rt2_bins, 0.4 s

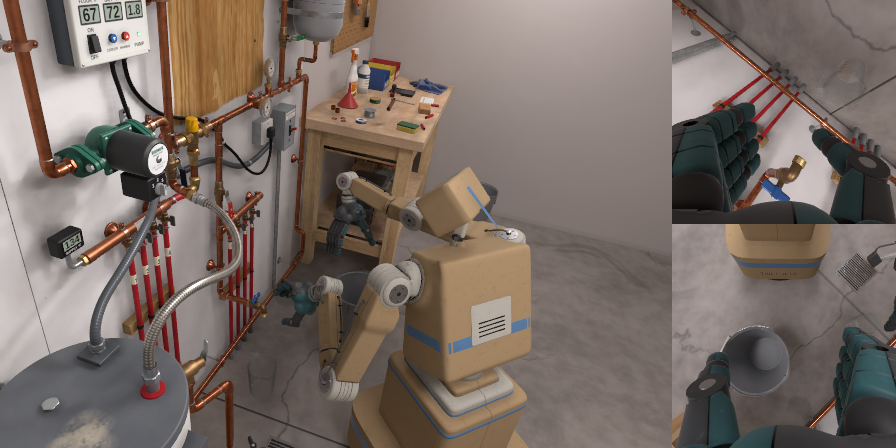R 677 38 557, -38 -1 -93, 0 100 -1, 156, tips 0 -96 181, 43 93 184, 14 93 184, -14 93 184, -43 93 184. L 556 368 415, 61 31 -73, -79 29 -54, 80, tips 0 55 180, 43 -50 184, 14 -50 184, -14 -50 184, -43 -50 184. Camera -725 928 1614, 75 -43 -50, -44 -89 10

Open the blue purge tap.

0 128 128 128 128 128 128 0 128 128 128 128 128 128 128 128 128 128 128 128 128 128 128 134 134 180 87 114 191 137 128 125 128 128 130 128 128 130 128 128 130 128 128 130 128
